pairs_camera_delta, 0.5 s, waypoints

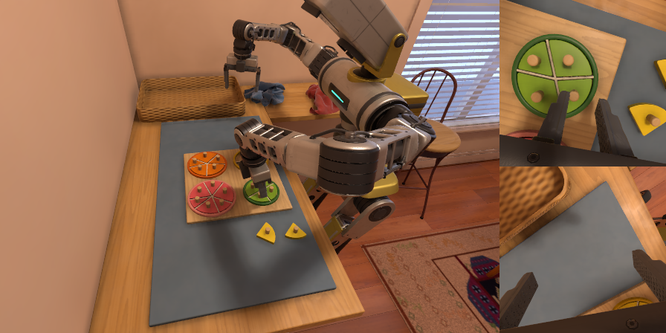R -32 -319 1079, -5 75 66, 99 14 -9, 110. L 34 66 801, 17 70 70, 27 65 -71, 31. Base. Camera 1497, 4 -75 -66

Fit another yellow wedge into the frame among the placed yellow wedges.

R: position x=+0 y=+0 z=+0 | L: position x=+15 y=+66 z=-71 rotation rx=-3.7 ry=-15.4 rz=+0.2 | base forward=+0 left=+0 turn_left=+0.0
